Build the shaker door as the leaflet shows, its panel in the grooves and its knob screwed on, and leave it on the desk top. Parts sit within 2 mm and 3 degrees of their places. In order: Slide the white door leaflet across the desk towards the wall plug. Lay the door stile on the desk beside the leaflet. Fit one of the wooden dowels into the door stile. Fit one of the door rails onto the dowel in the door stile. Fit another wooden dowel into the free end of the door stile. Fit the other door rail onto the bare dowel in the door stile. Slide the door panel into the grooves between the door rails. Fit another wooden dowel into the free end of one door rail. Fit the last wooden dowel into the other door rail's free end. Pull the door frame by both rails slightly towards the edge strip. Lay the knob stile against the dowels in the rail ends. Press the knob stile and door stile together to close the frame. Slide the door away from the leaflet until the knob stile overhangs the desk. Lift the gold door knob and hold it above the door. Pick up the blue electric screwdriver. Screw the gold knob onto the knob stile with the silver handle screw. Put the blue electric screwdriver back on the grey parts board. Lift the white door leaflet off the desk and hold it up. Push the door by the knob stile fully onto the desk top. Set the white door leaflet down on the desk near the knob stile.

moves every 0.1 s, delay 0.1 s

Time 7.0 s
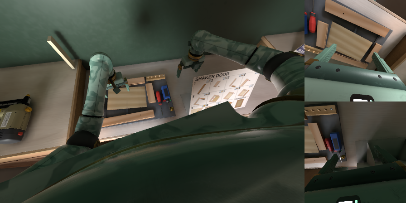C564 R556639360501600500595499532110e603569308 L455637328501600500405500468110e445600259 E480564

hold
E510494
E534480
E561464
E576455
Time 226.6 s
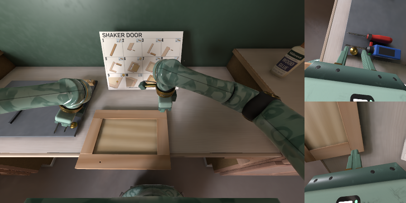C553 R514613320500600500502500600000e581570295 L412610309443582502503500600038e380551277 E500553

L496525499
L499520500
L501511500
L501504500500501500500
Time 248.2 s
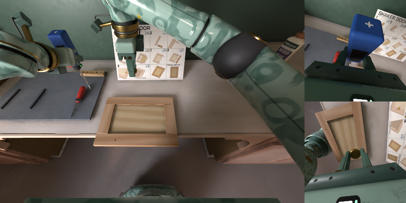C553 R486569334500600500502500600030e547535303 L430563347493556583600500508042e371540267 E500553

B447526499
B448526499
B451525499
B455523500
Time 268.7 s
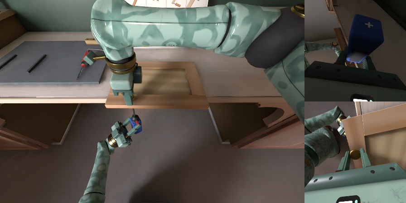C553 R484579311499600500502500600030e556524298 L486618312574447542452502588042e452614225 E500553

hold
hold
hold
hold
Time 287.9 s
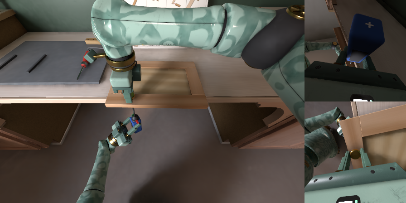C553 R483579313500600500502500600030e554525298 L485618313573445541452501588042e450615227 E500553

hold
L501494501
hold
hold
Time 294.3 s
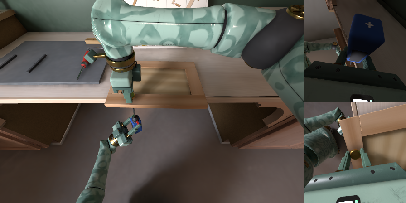C553 R484579313500600500502500600030e554525298 L485622313573445540452500588042e450614229 E500553

R500497499 L490518480
R500496499 L486513470
R500494499 L482509464
R500493499 L482506465
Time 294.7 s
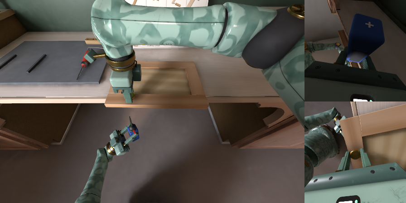C553 R484579313500600500502500600030e554524298 L480629304573445541452501588042e447615226 E500553

R500492499 L489503476
R500493499
R500494500
R500494500
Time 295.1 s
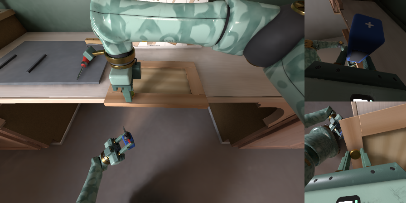C553 R484577313500600499502501600030e554523297 L476630296573445540452501588042e444615218 E500553

hold
hold
hold
R500498506
R500497512502499500500
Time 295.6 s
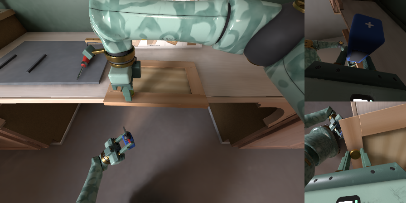C553 R484576313500600499502501600030e554523297 L476630296573445540452501588042e444615218 E500553

R501497516
R501497517
R500497517
R500498515
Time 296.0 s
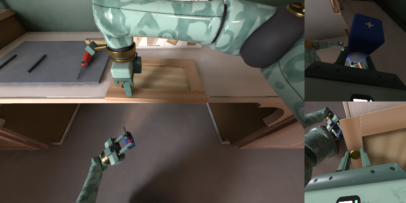C553 R484576320500600500502500600030e552524297 L476630296573445540452501588042e444615218 E500553

R500499511
R500500508
R500501504
R500502501
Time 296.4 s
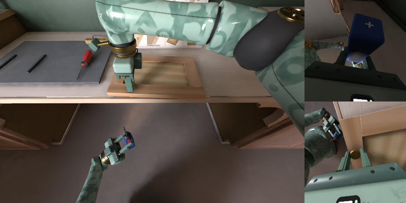C553 R484577324500600500502500600030e551525297 L476630296573445540452501588042e444615218 E500553

R500501499
hold
hold
hold
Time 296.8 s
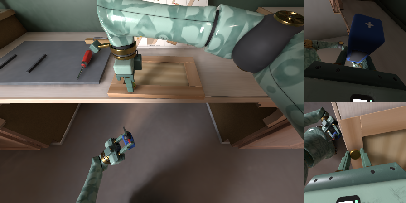C553 R484578325500600501502499600030e551526298 L476630296573445540452501588042e444615218 E500553

R500499499499500500515
hold
hold
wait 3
R500493499
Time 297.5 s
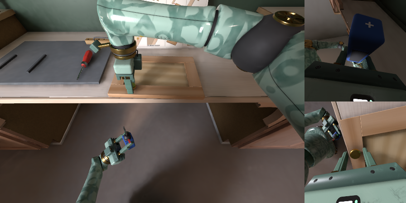C553 R484578325500600500502500600045e551526298 L476630296573445540452501588042e444615218 E500553

R500482499
R500473499
R500470499
R500477499
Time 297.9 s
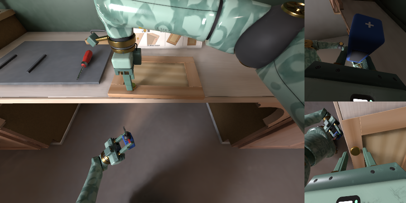C553 R484572325500600500502500600045e550523297 L476630296573445540452501588042e444615218 E500553

R500488499
hold
hold
hold
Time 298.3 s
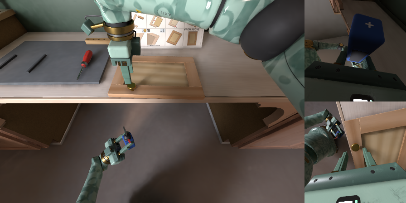C553 R484566325500600500502500600045e550519296 L476630296573445540452501588042e444615218 E500553

R500497499 L500497499
R500492499e500496498 L500492500e500495499
R500485499501500500500e499489494 L500485500e500488500
R500478498e498481491 L501478500501500500500e500481501
R500473497e496477489 L501474499e501478499
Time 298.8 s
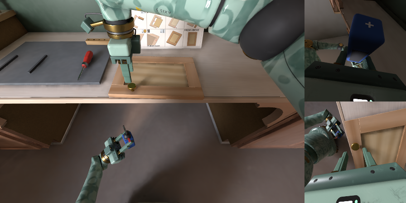C553 R484566326500600500502500600045e549519296 L476630297573445540452500588042e444615219 E500553

R500472499e496477489 L500471500e501477497
R500473499e495478489 L500472499e501477497
R500476499e495479489 L500475499e500477500
R500478499501500500500e495480490 L500477499e500477502
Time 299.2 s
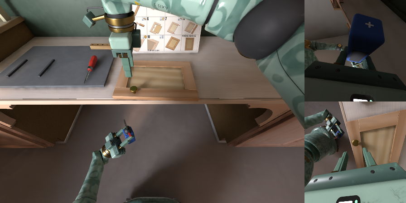C553 R484564332500600500502500600045e547518297 L477629304573445540452500588042e444614225 E500553

R500477500e495480490 L500476500e500477501
R500476500e494480490 L501476500e500477500
R500477499e494481490 L500476500e500477501
R500479499e494482490 L500477500e500477502
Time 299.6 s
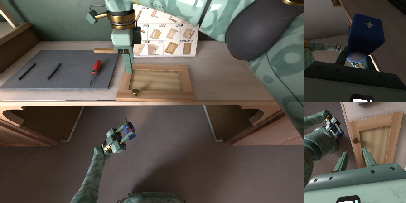C553 R484564337500600501502499600045e545521298 L477629309573445540452500588042e444616230 E500553

R500478500e493482490 L500477499e501477501
R500479500e492483490 L500479499e501477502
R500479500500500500500e492484490 L500479499e500477502
R500479500e491484490 L501478500e500477502
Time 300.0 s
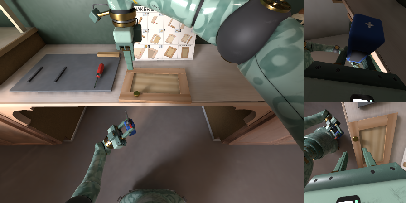C553 R484565342500600501502499600045e542523299 L477630314573445540452500588042e445616235 E500553

R500481500e491485490 L501479500e501477503
R500485500500500500500e491487490 L500484500e500476506
R500491501e492493493 L500490500e499481507
R500497500499500500500e495500496 L500496500499500500500e499490504
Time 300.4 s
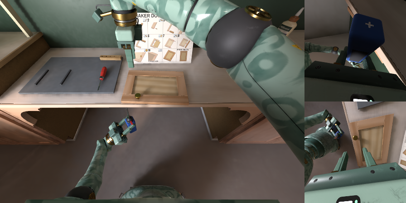C553 R485567347500600501502499600045e538526300 L477631319573445540452500588042e445615242 E500553

Le501498500
L500499500
hold
R499498499
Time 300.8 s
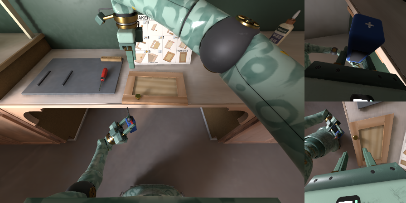C553 R485569348500600499502501600045e536528300 L477633320573445541452501588042e445615244 E500553

L497491499
L487471498e508503481
L476452496e507503471
L471444495e501503472
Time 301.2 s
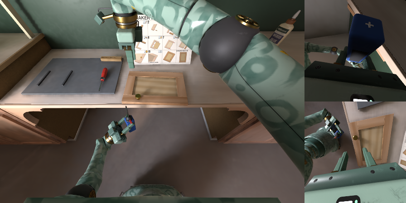C553 R484569348500600499502501600045e536528300 L475628319573446541452501588042e446616240 E500553

L470442495
L472443496
L477444497502501500500
L486448498504503502500
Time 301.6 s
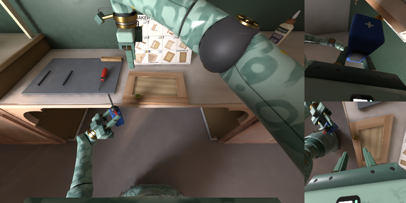C553 R484569348500600499502501600045e536528300 L463606318574446541452501588042e444616229 E500553

L501452501508507504500
L525461504513512508500
L545469505517516512500
L554478503520518516500e496493546
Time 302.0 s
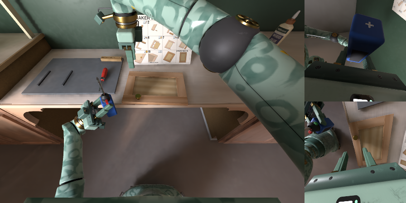C553 R484569348500600500502500600045e536528300 L463587319580447528461489592042e438616234 E500553

L555486499522520518500e495490549
L549496495523521520500e491487549
L540505493523520521500e486484546
L529513492523519521500e482480543
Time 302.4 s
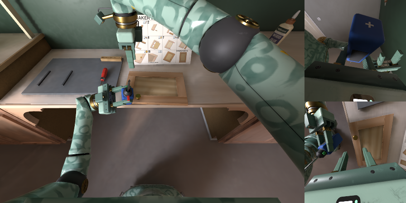C553 R484569348500600500502500600045e536528300 L485580318593465489494455589042e436613253 E500553

L518521493523519522500
L505529495522519523500
L492534498521519524500
L476537503520519524500
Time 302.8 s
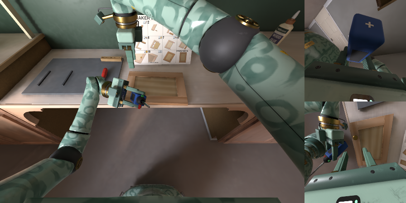C553 R484569348500600500502500600045e536528300 L493589315590503457534433566042e429604270 E500553

L462538507519518525500e465465530
L450535511516516524500e458459527
L442531513514514523500e459456522
L438524514512512521500e465457517
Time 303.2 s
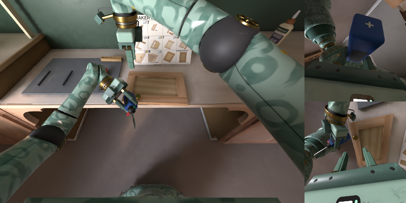C553 R484569348500600500502500600045e536528300 L480605318569544442570437535042e416590283 E500553

R501499499 L437518514510510520500e471459513
L435513513508509518500e476462509
L434508512506508517500e480465507
L434504510505507516500e482468504
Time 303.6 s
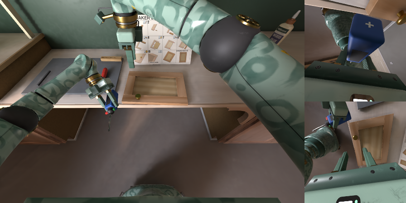C553 R485569348500600500502500600045e536528300 L453614324543569442589456514042e403573289 E500553

L434501509504506516500e484470503
L435497507503505515500e486473501
L436495504502504514500e487476499
L436493502502503513500e488478498
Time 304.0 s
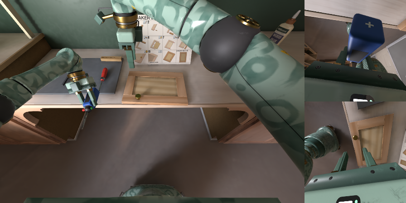C553 R485569348500600499502500600045e536528300 L426615329522579443597476504042e397560290 E500553

L436491500501503513500e490481497
L436490498501503513500e491483497
L444491496500502511500e493487497
L467494497500501507500
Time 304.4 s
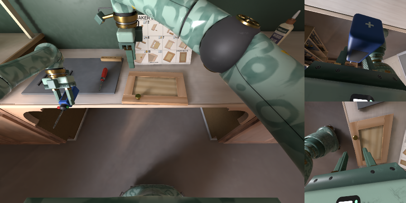C553 R485569348500600500502500600045e536528300 L399612330505583444600494500042e392552289 E500553

hold
L502499501
hold
hold
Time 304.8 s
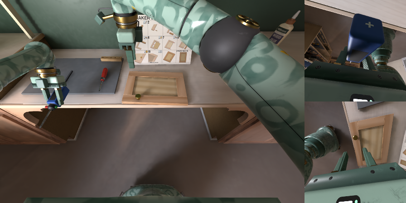C553 R485569348500600500502500600045e536528300 L390611330499583444600500499042e391551289 E500553

hold
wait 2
L501498499
hold
L501498500
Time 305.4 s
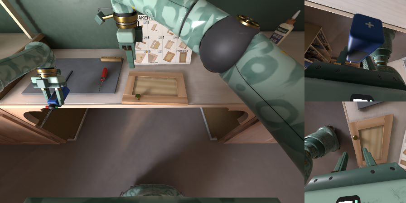C553 R485569348500600500502500600045e536528300 L390611330499583444600500499042e391551289 E500553

hold
hold
hold
B502498500
B504497500
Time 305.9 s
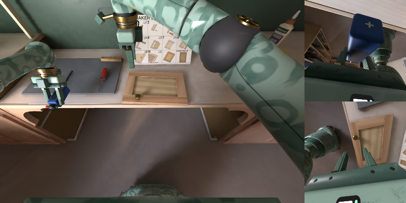C553 R485569348500600500502500600045e536528300 L391611330499583444600500499042e391551289 E500553

B506495500
B507494500
B509493500
B511492500
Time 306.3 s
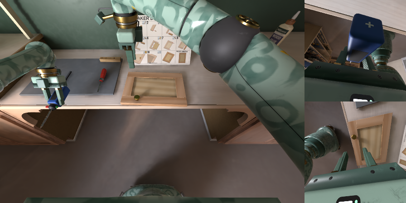C553 R485569348500600500502500600045e536528300 L391611330499583444600500499042e391551289 E500553

B512490500
B514488500
B515487500
B516487500
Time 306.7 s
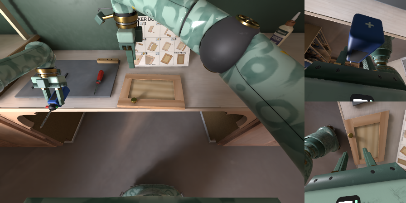C553 R485569348500600500502500600045e536528300 L391611330499583444600500499042e391551289 E500553

B517486500
B519485500
B520484500
B521483500
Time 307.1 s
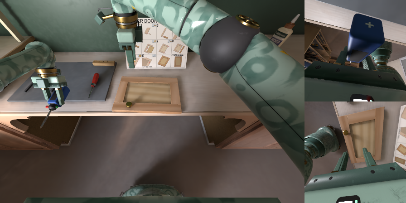C553 R485569348500600500502500600045e537528300 L391611330499583444600500499042e392551289 E500553

B522482500
B523481500
B523481500
B523481500
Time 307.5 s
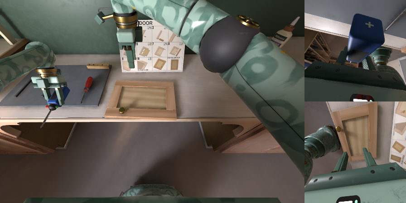C553 R485569348500600500502500600045e536528300 L391611330499583444600500499042e391551289 E500553

B523481500
B523481500
B523481500
B523481500
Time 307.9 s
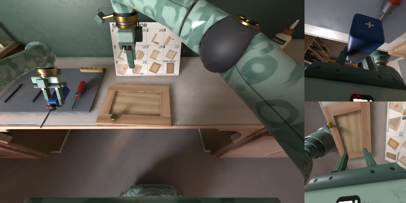C553 R485569348500600500502500600045e537528301 L391611330499583444600500499042e392551290 E500553

B523481500
B523482500
B522483500
B521483500
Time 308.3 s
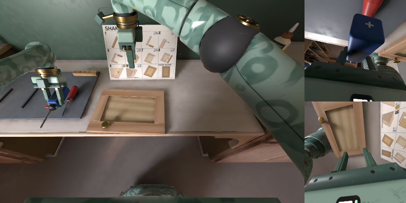C553 R485569348500600500502500600045e536528300 L391611330499583444600500499042e391551289 E500553

B520483500
B519484499
B518485499
B517486500
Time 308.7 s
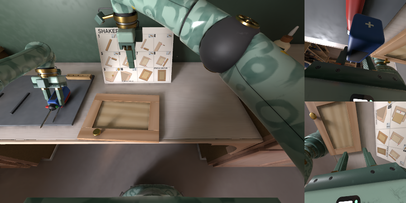C553 R485569348500600500502500600045e536528300 L391611330499583444600500499042e391551289 E500553

B516487501
B514489500
B513490500
B511491500
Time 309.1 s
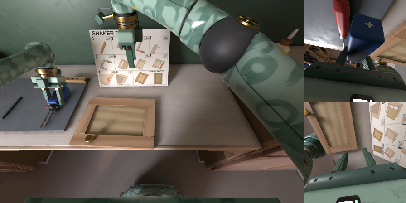C553 R485569348500600499502501600045e536528300 L391611330499583444600500499042e391551289 E500553

B510492500
B508494500
B506495500
B504496500
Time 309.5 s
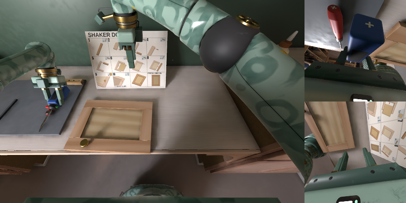C553 R485569348500600499502500600045e536528300 L391611330499583444600500499042e391551289 E500553

hold
hold
hold
L496509501
